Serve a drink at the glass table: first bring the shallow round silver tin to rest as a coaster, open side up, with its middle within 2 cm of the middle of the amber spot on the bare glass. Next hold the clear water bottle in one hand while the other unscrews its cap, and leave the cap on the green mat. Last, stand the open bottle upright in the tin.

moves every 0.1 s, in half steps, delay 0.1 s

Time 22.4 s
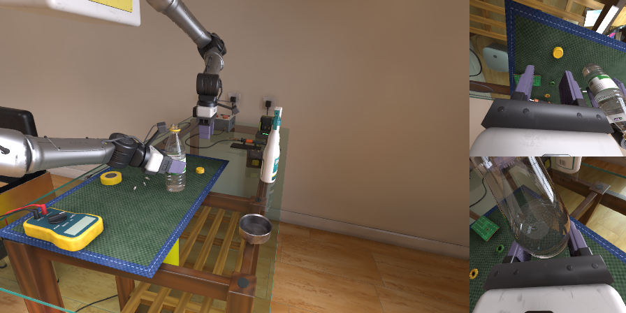C523 R462585424572541556561500421059e395537330 L480573463500600500487500401046e475498539

R500476500
R502464499 L500500500
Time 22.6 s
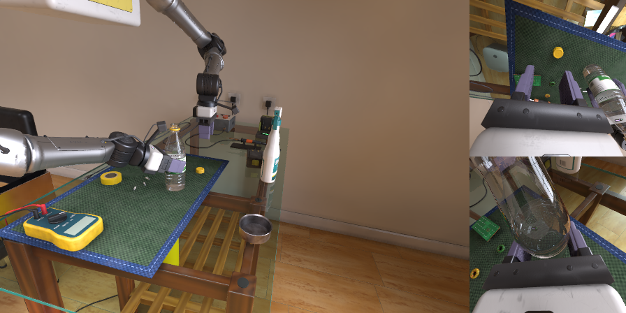C523 R462584424572541556561500421059e395537330 L480573463500600500487500401046e475498539

R500458500
R498462501e514494484
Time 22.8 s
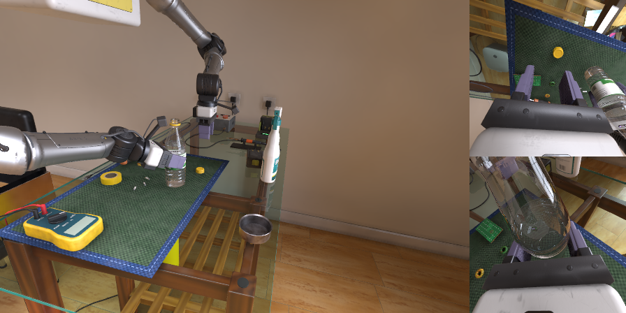C523 R463580424572541556561500421059e396536328 L480573463500600500487500401046e475498539

R500474500e514496490
R502486501
